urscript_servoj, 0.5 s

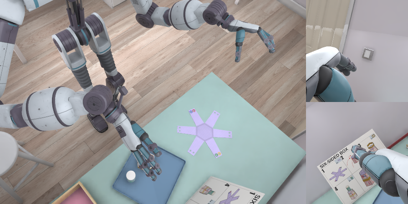R joints 36 49 -37 125 -164 61 -60, 681 -151 1099, 50 68 -53, 77 -63 -8, 34, tips 78 124 95, 37 171 128, 6 187 128. L joints 11 17 17 122 13 -50 55, 675 423 1108, 78 -30 -54, -55 -74 -39, 119, tips 21 13 152, 30 -130 154, 6 -130 154. Torso joints 561. Base. Camera 853 -400 1932, -31 35 -88, 68 73 6
servoj([0.6322, 0.8528, -0.6528, 2.1777, -2.8618, 1.0637, -1.0538]) # right
rq_move(181) # right
set_thumb([0.078, 0.124, 0.095]) # right
set_index([0.037, 0.171, 0.128]) # right
set_middle([0.006, 0.187, 0.128]) # right
servoj([0.1996, 0.3052, 0.3033, 2.1246, 0.2218, -0.8704, 0.9637]) # left
rq_move(0) # left
set_thumb([0.021, 0.013, 0.152]) # left
set_index([0.030, -0.130, 0.154]) # left
set_middle([0.006, -0.130, 0.154]) # left
set_torso([0.561])
set_base([0.000, 0.000, 0.0000])

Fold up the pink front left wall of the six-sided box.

servoj([0.6325, 0.8523, -0.6527, 2.1780, -2.8616, 1.0644, -1.0548]) # right
rq_move(255) # right
set_thumb([0.044, 0.100, 0.116]) # right
set_index([0.040, 0.141, 0.149]) # right
set_middle([0.007, 0.049, 0.086]) # right
